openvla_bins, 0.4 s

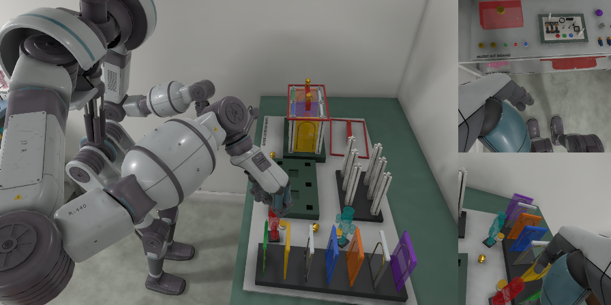R 101 129 785, 8 75 65, 69 43 -58, 32, tips 22 22 153, 22 94 155, 9 54 93. L -141 -10 1328, -58 80 15, -76 -47 -46, 119, tips 21 14 152, 30 -130 154, 6 -130 154. Base. Camera 1635, -7 -75 -65

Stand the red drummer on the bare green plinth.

138 134 143 128 128 128 47 128 132 128 129 123 128 128 128 128 128 128 128 128 128 128 255 128 128 128 128 128 128 128 128 128 128 128 128
